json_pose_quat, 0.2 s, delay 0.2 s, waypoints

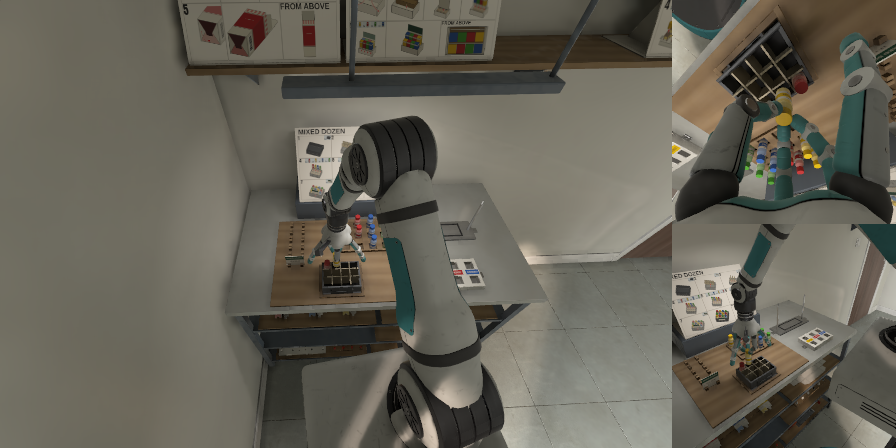R 566 77 144, 0 1 -100, 99 -12 0, 16, tips 0 -16 146, 91 -30 145, 9 13 147, -9 13 146, -92 -30 144. Base. Camera 19 174 961, 63 -11 -76, -17 -99 0
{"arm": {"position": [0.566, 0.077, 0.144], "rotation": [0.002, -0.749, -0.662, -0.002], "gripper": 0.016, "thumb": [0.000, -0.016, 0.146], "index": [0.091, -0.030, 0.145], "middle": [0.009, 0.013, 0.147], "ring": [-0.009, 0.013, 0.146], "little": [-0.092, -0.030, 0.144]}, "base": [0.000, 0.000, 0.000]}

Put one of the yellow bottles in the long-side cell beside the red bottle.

{"arm": {"position": [0.566, 0.075, 0.138], "rotation": [0.000, -0.749, -0.662, -0.003], "gripper": 0.001, "thumb": [0.000, -0.009, 0.142], "index": [0.090, -0.029, 0.145], "middle": [0.005, 0.007, 0.143], "ring": [-0.005, 0.008, 0.143]}, "base": [0.000, -0.001, 0.000]}
